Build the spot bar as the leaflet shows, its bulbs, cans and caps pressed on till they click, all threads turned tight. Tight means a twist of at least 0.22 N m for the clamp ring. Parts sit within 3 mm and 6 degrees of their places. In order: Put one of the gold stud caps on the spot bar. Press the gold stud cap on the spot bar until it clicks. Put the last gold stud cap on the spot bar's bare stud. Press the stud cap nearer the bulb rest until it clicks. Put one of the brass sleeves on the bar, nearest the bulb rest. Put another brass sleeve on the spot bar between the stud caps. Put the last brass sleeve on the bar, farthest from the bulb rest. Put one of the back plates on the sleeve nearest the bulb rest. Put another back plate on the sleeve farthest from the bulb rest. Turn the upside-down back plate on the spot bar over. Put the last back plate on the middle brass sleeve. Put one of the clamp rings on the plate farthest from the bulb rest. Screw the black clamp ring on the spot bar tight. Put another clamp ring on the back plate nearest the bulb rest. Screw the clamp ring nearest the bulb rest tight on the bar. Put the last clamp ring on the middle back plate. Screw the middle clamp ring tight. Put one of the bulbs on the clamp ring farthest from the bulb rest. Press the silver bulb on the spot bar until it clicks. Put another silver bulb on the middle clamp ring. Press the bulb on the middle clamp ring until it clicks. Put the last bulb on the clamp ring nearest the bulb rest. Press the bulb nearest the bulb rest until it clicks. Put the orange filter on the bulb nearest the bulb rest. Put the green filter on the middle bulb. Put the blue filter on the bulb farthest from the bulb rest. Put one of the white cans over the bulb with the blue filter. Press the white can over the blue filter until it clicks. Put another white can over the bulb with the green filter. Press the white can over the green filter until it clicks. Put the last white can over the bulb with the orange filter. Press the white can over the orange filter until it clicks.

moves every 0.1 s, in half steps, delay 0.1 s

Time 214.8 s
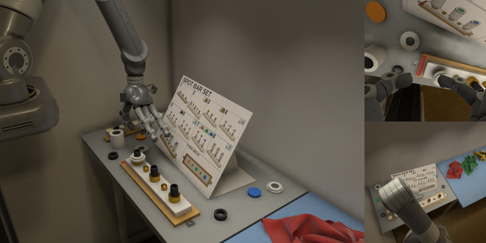C526 R454637506497599488573493432047t500464660i530624657m500534663r470624658e415479502

R502534551515512496500t500499501
R499548534512508497500m500501500
R501558516508506498500
R502556506
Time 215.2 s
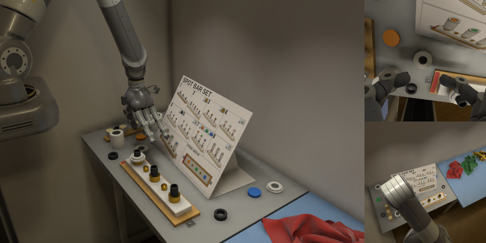C526 R455644517500600498566499425052t500461662i530624657m500536664r470624658e420483503

R500548500
R499534498
R499520498
R500508500
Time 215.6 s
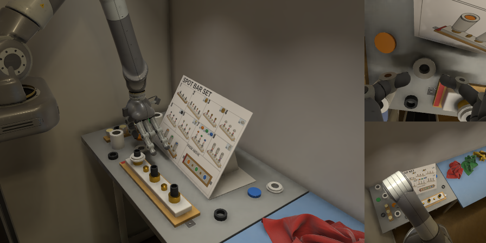C526 R455655518500600500565500424052t500461662i530624657m500537664r470624658e428491506

hold
hold
hold
R498506501
R498514501
